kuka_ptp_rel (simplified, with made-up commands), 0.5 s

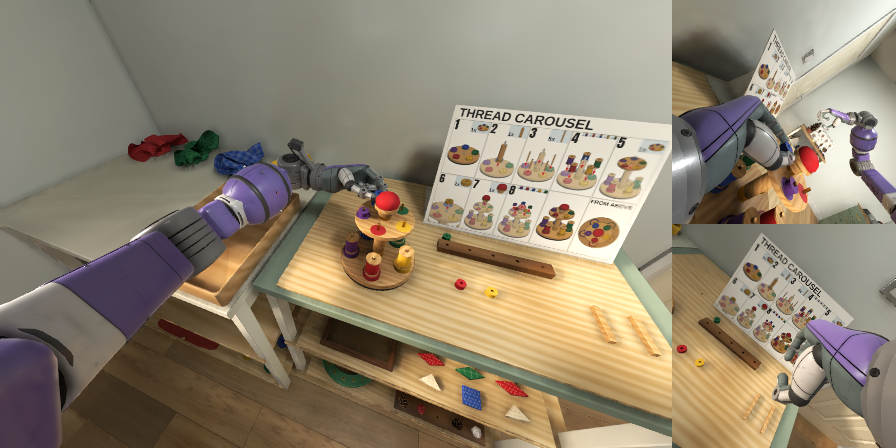R joints 102 72 -43 105 -102 83 -161, 534 -345 231, 0 0 -100, 99 17 0, 12, tips 17 28 106, 18 66 108, 6 43 74, -10 40 66. L joints 89 30 -48 52 143 -79 0, 576 73 167, -62 -79 0, -78 62 1, 7, tips 15 -30 124, 16 -61 125, 7 -45 64, -11 -42 57. Torso joints 331. Base. Head 20 43. Camera 190 28 436, 69 24 -68, 33 -94 0

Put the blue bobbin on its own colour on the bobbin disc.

R: GRIP(12.4)
L: PTP_REL {A1 -0.55, A2 -1.03, A3 0.13, A4 -2.18, A5 -0.42, A6 -0.92, A7 -1.69}
L: GRIP(0.0)
L: SET_index({index_x 0.0, index_y -1.0, index_z 1.0})
